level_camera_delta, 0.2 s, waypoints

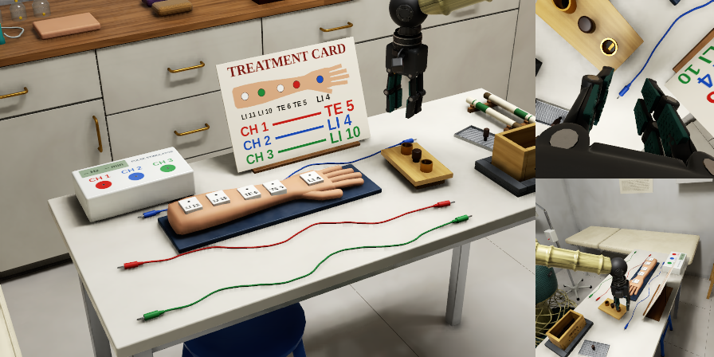R 292 760 1616, 1 100 -1, -75 1 66, 40. Camera 885, -2 51 86, 100 3 0

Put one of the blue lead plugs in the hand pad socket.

R504539531501527500500
